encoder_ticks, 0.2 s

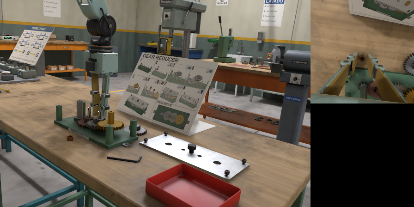R joints -1 37 113 0 30 0, 730 7 33, 0 0 -100, 0 -100 0, 33. Torso joints 81. Base. Camera 37 -883 356, 74 63 -24, 66 -75 7
2041,2464,3335,2048,2391,2053,33,81,0,0,2048

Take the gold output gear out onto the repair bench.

2041,2453,3333,2048,2404,2053,33,81,0,0,2048
